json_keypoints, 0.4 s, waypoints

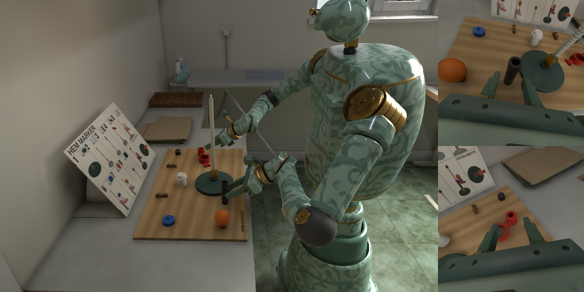R 522 -199 84, 76 -29 -58, -34 -94 2, 52. L 429 111 68, 80 -14 -59, -17 -99 0, 46. Base. Camera 411 940 713, 6 -87 -49, -100 -5 -3
{"right": {"points": [430.4, -165.0, 153.9, 533.7, -165.4, 83.1, 509.3, -233.1, 84.4]}, "left": {"points": [333.1, 127.3, 139.0, 423.2, 78.3, 68.4, 434.4, 143.7, 68.4]}, "base": [0.0, 0.0, 0.000]}

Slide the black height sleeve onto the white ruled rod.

{"right": {"points": [430.5, -165.1, 153.8, 533.9, -165.4, 83.0, 509.4, -233.1, 84.3]}, "left": {"points": [356.6, 123.2, 121.8, 446.6, 74.0, 51.3, 457.9, 139.4, 51.3]}}
